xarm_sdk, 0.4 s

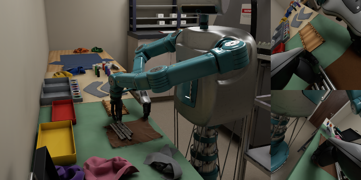R 288 -135 21, 0 6 -100, 5 100 6, 0, tips 11 53 119, 21 45 122, 3 58 126. L 439 -135 28, -4 30 -95, -13 94 31, 40, tips 15 -21 124, 21 -74 125, 4 -78 125. Base. Camera 712 1114 589, -27 -91 -31, -96 28 0
right.set_servo_cartesian([288.0, -134.9, 21.0, 176.7, 0.1, 177.3])
right.set_gripper_position(0)
right.move_thumb(10.6, 53.2, 118.6)
right.move_index(20.6, 45.4, 121.7)
right.move_middle(2.9, 57.5, 125.9)
left.set_servo_cartesian([439.3, -135.1, 27.6, 162.1, -0.2, -172.4])
left.set_gripper_position(352)
left.move_thumb(15.4, -21.3, 124.1)
left.move_index(21.0, -74.4, 125.3)
left.move_middle(4.1, -77.6, 124.9)
base.move(0.0, 0.0, 0.0)

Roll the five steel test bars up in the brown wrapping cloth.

right.set_servo_cartesian([288.0, -135.0, 21.0, 176.7, 0.1, 177.3])
right.move_thumb(18.1, 68.1, 110.0)
right.move_index(19.5, 35.1, 115.8)
right.move_middle(4.5, 44.5, 119.6)
left.set_servo_cartesian([439.1, -135.3, 25.9, 162.3, 0.0, -172.4])
left.set_gripper_position(412)
left.move_thumb(15.2, -16.4, 124.5)
left.move_index(21.0, -77.6, 125.4)
left.move_middle(4.0, -77.8, 124.7)
base.move(-0.2, 0.0, 0.0)
